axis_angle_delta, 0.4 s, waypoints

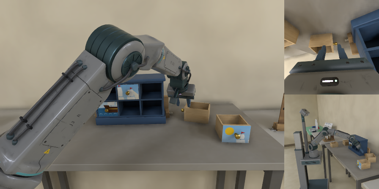R 737 -256 112, 58 -2 -81, 5 100 1, 38. Base. Camera -61 -377 416, 88 36 -30, 36 -93 -5

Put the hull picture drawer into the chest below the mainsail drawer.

position: 0.0 0.0 0.1
base: 4.4 0.0 0.0
